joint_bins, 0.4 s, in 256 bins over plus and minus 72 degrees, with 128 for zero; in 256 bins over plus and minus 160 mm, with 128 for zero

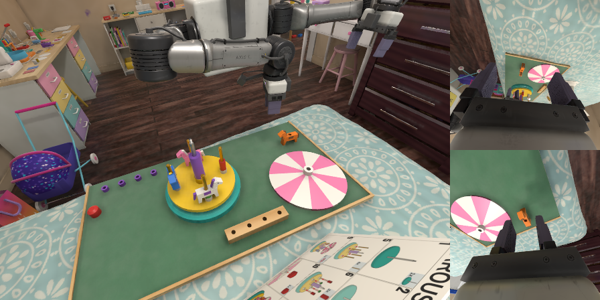R joints 100 21 -99 114 96 -81 21, 416 -15 173, -1 0 -100, -94 33 0, 38. L joints 87 70 -66 118 109 -99 -35, 419 321 290, 1 -24 -97, 100 4 0, 94. Torso joints 164. Base. Camera 926 -345 542, -70 20 -68, 36 93 -9

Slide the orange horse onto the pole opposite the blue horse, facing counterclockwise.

119 109 125 105 122 131 104 104 128 128 128 128 128 128 128 255 128 128 128 128
